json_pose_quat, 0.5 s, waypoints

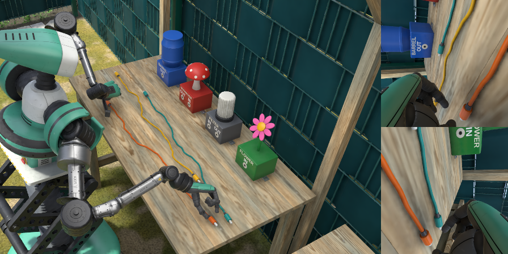R 341 -629 46, -7 -69 -72, 100 -10 0, 18, tips 15 25 124, 15 71 125, 6 44 75, -10 40 66, -22 39 60. L 409 160 50, 7 69 -72, -99 10 -1, 11, tips 16 -28 123, 16 -65 124, 6 -43 74, -10 -40 66, -21 -39 59. Base. Camera -359 -1239 1235, 52 55 -65, 76 -65 5
{"right": {"position": [0.341, -0.629, 0.046], "rotation": [0.252, 0.685, 0.623, -0.281], "gripper": 0.018, "thumb": [0.015, 0.025, 0.124], "index": [0.015, 0.071, 0.125], "middle": [0.006, 0.044, 0.075], "ring": [-0.010, 0.040, 0.066], "little": [-0.022, 0.039, 0.060]}, "left": {"position": [0.409, 0.160, 0.050], "rotation": [0.280, -0.623, 0.687, 0.249], "gripper": 0.011, "thumb": [0.016, -0.028, 0.123], "index": [0.016, -0.065, 0.124], "middle": [0.006, -0.043, 0.074], "ring": [-0.010, -0.040, 0.066], "little": [-0.021, -0.039, 0.059]}, "base": [0.000, 0.000, 0.000]}

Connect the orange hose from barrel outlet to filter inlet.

{"right": {"position": [0.344, -0.629, 0.012], "rotation": [0.253, 0.681, 0.628, -0.279], "gripper": 0.000, "thumb": [0.017, 0.046, 0.118], "index": [0.018, 0.050, 0.120], "middle": [0.006, 0.044, 0.071], "ring": [-0.010, 0.040, 0.063], "little": [-0.021, 0.039, 0.057]}, "left": {"position": [0.410, 0.159, 0.012], "rotation": [0.276, -0.628, 0.684, 0.248], "gripper": 0.016, "thumb": [0.015, -0.025, 0.125], "index": [0.015, -0.069, 0.125], "little": [-0.021, -0.039, 0.060]}}
